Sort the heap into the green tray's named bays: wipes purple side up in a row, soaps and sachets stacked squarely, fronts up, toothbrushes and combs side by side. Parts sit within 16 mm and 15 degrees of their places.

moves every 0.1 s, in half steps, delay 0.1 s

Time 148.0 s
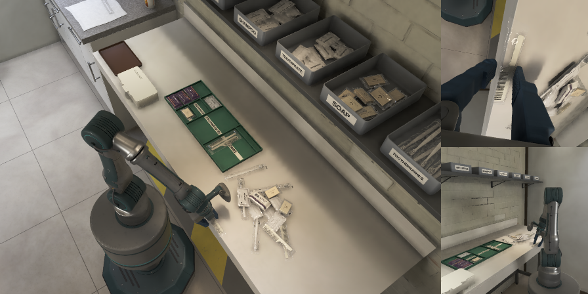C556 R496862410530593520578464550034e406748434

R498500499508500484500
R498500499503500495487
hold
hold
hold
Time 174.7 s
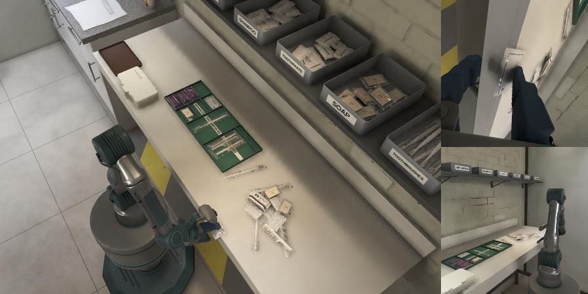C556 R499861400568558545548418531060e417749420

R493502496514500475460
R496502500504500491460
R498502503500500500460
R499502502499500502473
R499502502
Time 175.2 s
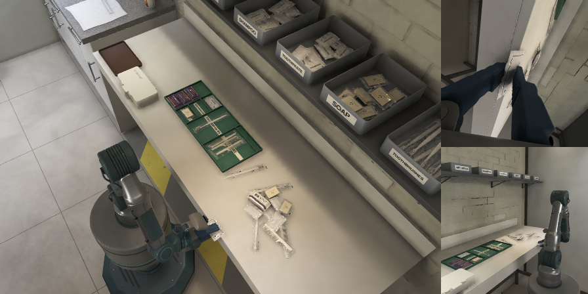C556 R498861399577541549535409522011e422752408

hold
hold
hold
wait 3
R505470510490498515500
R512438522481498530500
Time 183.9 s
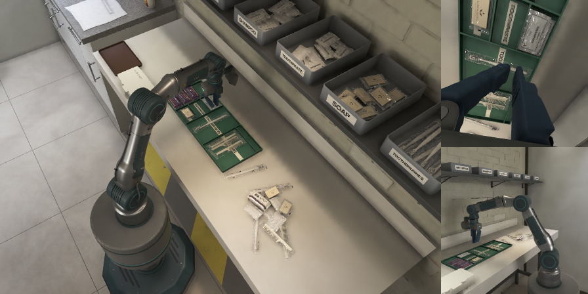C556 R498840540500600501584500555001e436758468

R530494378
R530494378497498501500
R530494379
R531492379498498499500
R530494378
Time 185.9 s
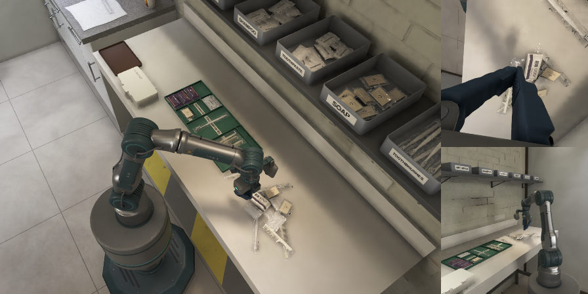C556 R529836417499600502581500558000e437753429

R502496487
hold
hold
hold
hold
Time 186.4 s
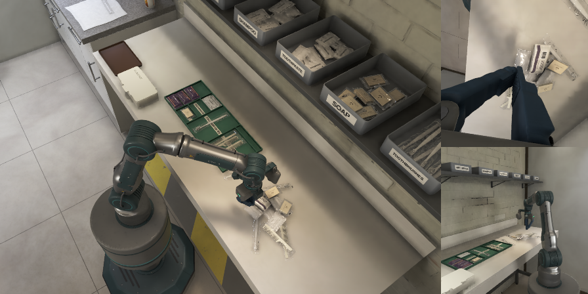C556 R531836411500600500581500558000e438753428

R496498502
R495498504
hold
hold
hold
R494526505501494498500
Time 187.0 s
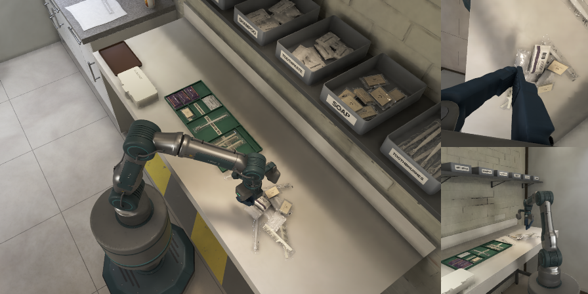C556 R530836412500600500581500558000e438753428

R492556511502490497500
R489576514502488497500
R490576513502490497500
R492564509503492497500
R495550506
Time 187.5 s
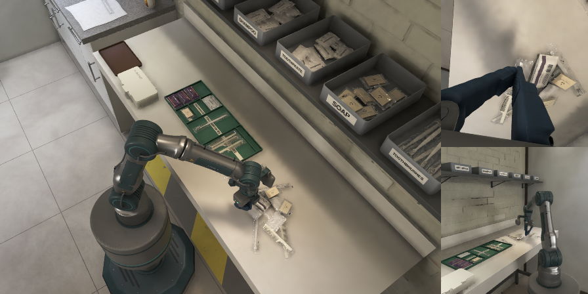C556 R529852414501600502576497565000e439753428

R496542502
R497540500
R497524500
hold
hold
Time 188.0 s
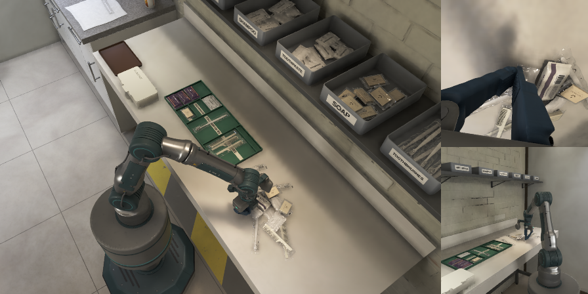C556 R528861415502600503575497566000e442755428

hold
R474500499
R450500496
R431500490500508500500
R423500485499518502500
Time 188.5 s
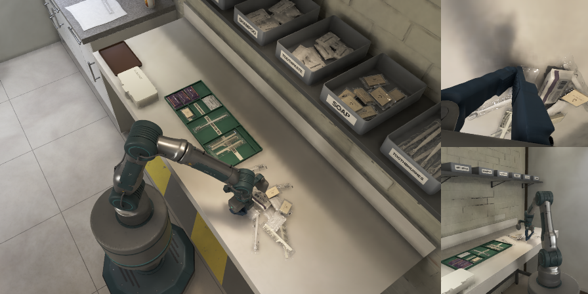C556 R524861414503600503576496565000e439753428

R422498481499524504500
R432500483499524504500
R458500490499516504500
R479500496
hold
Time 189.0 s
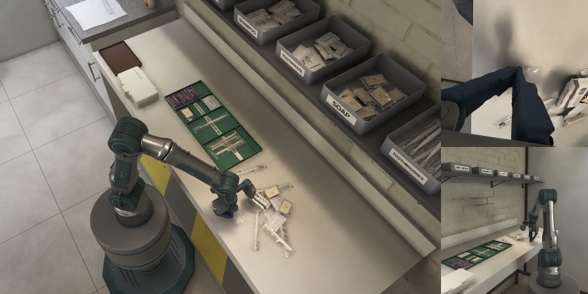C556 R510861411504600502585496552000e427750429

hold
R507490500
R521482501
R536484503
R544494505
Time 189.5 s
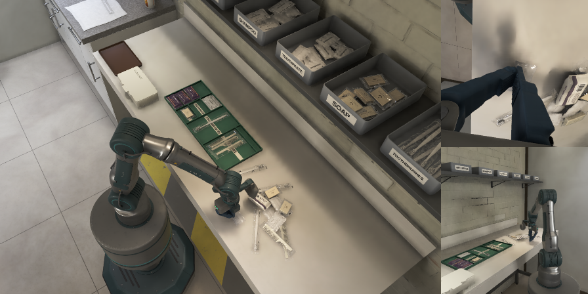C556 R513859411503600502586497552000e428750429

R535506505
R514512499501500498540
R478510482501498498540
R448502466499496497540
R434500459498496499540
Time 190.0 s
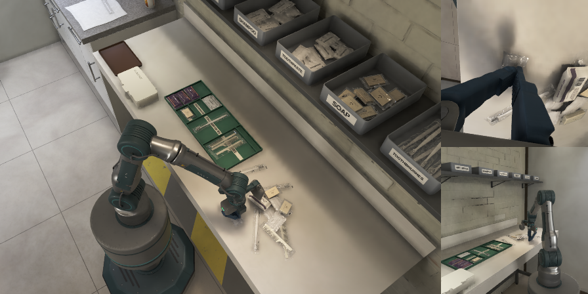C556 R517861410503600502585496553006e434752428

R436500460499498502535
R455500474
hold
hold
hold
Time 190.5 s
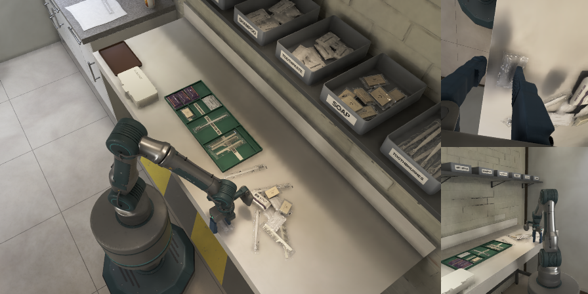C556 R508861404504600503584496554051e426750427

R484500492510498485500
R477500488521498468500
R470500483528500456500
R474500485531500453500
R477500487534500448500
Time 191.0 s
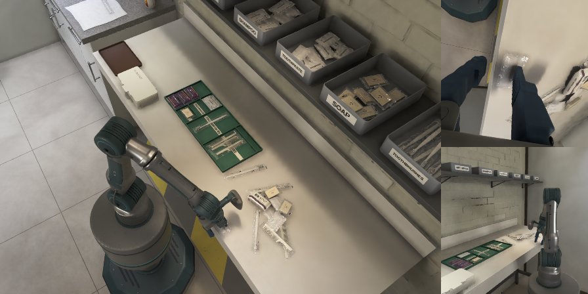C556 R504861401527595518580468551051e418748428

R480502490534500444500
R483502489538500439500
R484502487539500437500
R489502488535502444500
R491500492526502457460
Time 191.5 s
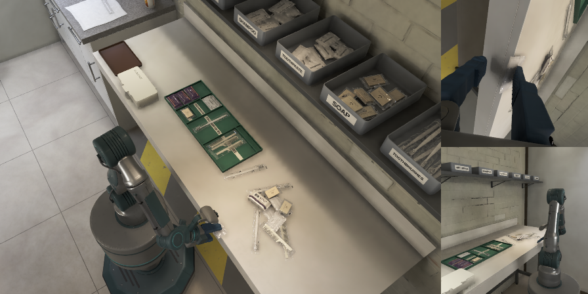C556 R500861399568558545549418531051e418749419

R493500496514500475460
R496500500505500492460
R498500503500500500476
hold
hold
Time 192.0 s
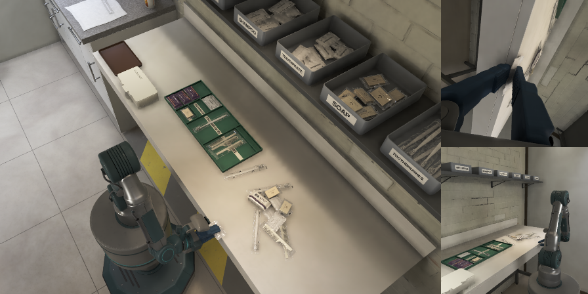C556 R499861398576542549535409523002e423753407

hold
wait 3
R504468509491500513500
R510436521481498530500
R515424547472498544500
R517436561469500551500
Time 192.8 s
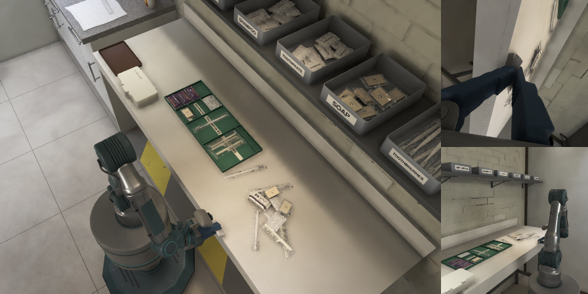C556 R500855400571553547544415528001e417749419

R510450579470502545500
R496468600477502535500
R479486620482500527500
R471496629488500523500
R470500631489500521500
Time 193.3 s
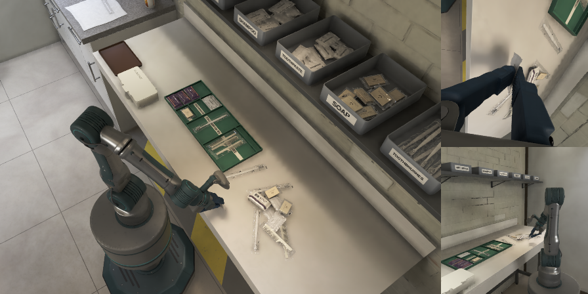C556 R502845422546584529571446546001e395748439

R470502631489500521500
R471502629490500522500
R470502628490500522500
R470504628490498522500
R469504630490498522500
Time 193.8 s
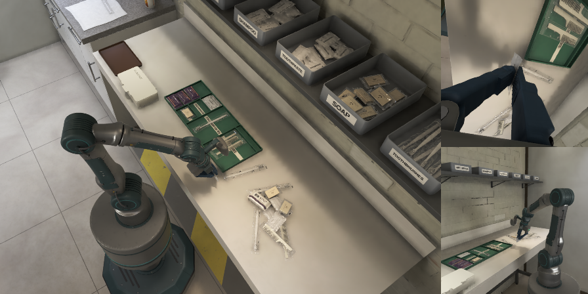C556 R495845455530594517579466551001e389749432

R468504630492500523500
R469504628492500523500
R469504628489500524500
R469504628489500524500
R469504628489500524500
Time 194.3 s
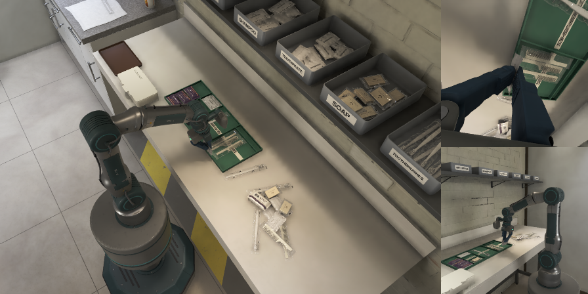C556 R489845489512599506583486554001e407748435

R469504625489500524500
R469504625489500524500
R471504626489500524500
R470504626488500526500
R471504625488500526500
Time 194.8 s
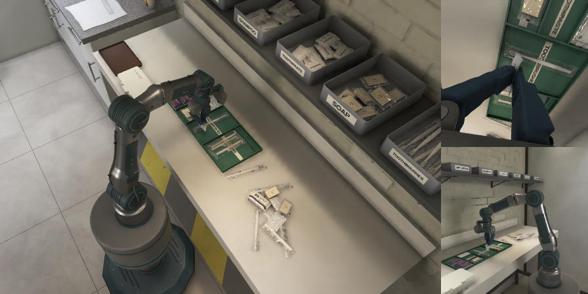C556 R482845522494600495584508554001e426752457

R473508618489500524500
R475512605491500521500
R480524578494500517500
R489540543
R496546514498500506500
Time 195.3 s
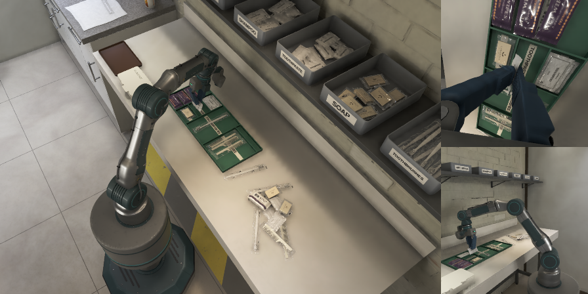C556 R476848552478596485581527552001e438766483

R498536499
R501522496
R501508496
hold
hold
